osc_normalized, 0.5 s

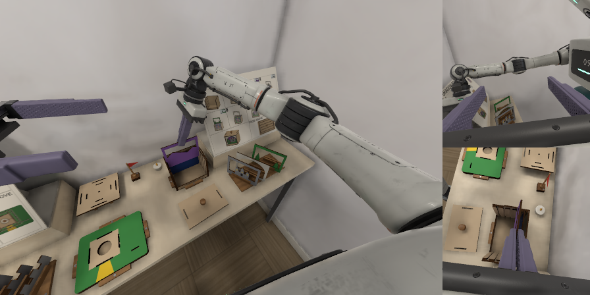R 587 -4 184, -7 40 -91, 97 23 2, 3. L 375 117 427, -2 -100 -7, -100 2 2, 128. Base. Camera 148 -24 557, 68 -21 -70, -30 -95 0

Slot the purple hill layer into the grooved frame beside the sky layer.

[0.000, 0.000, -0.397, 0.000, 0.000, 0.000, 1.00, 0.000, 0.000, 0.000, 0.000, 0.000, 0.000, -1.00, 0.000, 0.000, 0.000]
